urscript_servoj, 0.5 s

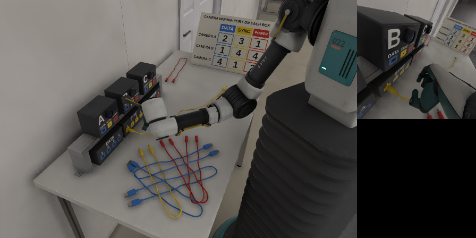R joints 12 14 80 -31 -105 129, 386 -469 52, 19 -28 -94, -67 -73 8, 11, tips 18 29 106, 18 65 108, 7 43 74, -10 40 66, -21 39 59. Torso joints 452. Base. Camera 676 308 722, -38 -69 -62, -87 48 1
servoj([0.2165, 0.2460, 1.3921, -0.5339, -1.8276, 2.2505])
rq_move(227)
set_thumb([0.018, 0.029, 0.106])
set_index([0.018, 0.065, 0.108])
set_middle([0.007, 0.043, 0.074])
set_ring([-0.010, 0.040, 0.066])
set_little([-0.021, 0.039, 0.059])
set_torso([0.452])
set_base([0.000, 0.000, 0.0000])

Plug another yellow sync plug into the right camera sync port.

servoj([0.1183, 0.3068, 1.4947, -0.5512, -1.8709, 1.8557])
set_index([0.018, 0.066, 0.108])
set_middle([0.006, 0.043, 0.075])
set_ring([-0.010, 0.041, 0.066])
set_base([0.000, 0.000, 0.0001])
